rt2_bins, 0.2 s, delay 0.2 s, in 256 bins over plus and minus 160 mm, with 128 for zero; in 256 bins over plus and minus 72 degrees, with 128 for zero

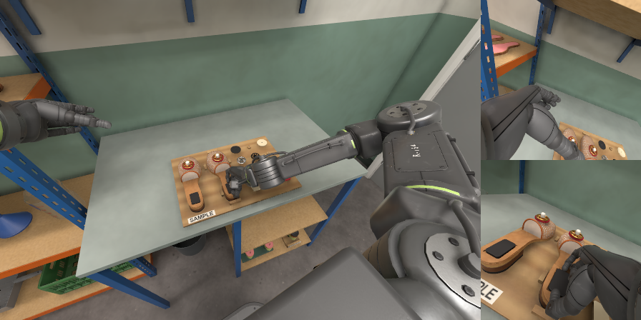R 462 -185 39, 5 34 -94, 99 -13 1, 22, tips 14 15 91, 14 63 91, 5 37 57, -8 35 51, -18 34 46. L 515 53 359, 19 -82 -55, -92 -34 18, 81, tips 13 10 103, 18 -89 104, 3 -89 105, -11 -90 102, -24 -88 86. Camera 124 -39 562, 60 -33 -73, -48 -88 0

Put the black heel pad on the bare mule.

0 128 128 128 128 128 128 181 128 126 128 128 130 128 128 128 128 128 128 128 128 128 128 128 128 128 128 128 128 0 128 128 128 128 128 128 128 128 128 128 128 128 128 128 128
